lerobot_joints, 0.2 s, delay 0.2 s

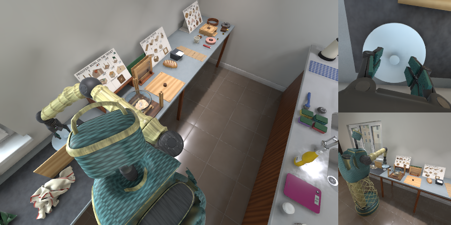R joints 106 -8 41 66 -45 -56 52, 829 178 110, -4 0 -100, 2 100 0, 67. Torso joints 739. Base. Camera -130 6 1237, 38 -41 -83, -71 -70 2
{"j1.pos": 105.9, "j2.pos": -7.9, "j3.pos": 40.7, "j4.pos": 66.0, "j5.pos": -44.9, "j6.pos": -56.4, "j7.pos": 52.1, "grip.pos": 60, "t1.pos": 738.5, "forward.pos": 0.0, "left.pos": 0.0, "turn_left.pos": 0.0}

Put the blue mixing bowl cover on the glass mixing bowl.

{"j1.pos": 102.9, "j2.pos": -9.1, "j3.pos": 39.7, "j4.pos": 62.6, "j5.pos": -47.5, "j6.pos": -54.1, "j7.pos": 52.5, "grip.pos": 60, "t1.pos": 737.8, "forward.pos": 0.1, "left.pos": 0.0, "turn_left.pos": 0.0}
